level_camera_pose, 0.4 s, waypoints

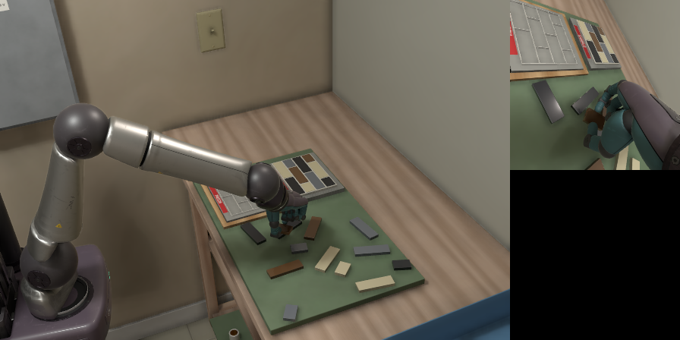R 1 908 1102, 0 100 -1, 46 1 89, 11, tips 17 29 107, 18 64 108, 6 44 63, -10 41 56, -22 42 51. Base. Camera 969, -4 56 83, 100 7 0
R500727526500600499546501589011t500500500i500500500m500500500r500500500l500500500 B500500500

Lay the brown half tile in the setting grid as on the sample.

R491727554501600499568501573000t500506498i501494496r499502499 B499500500
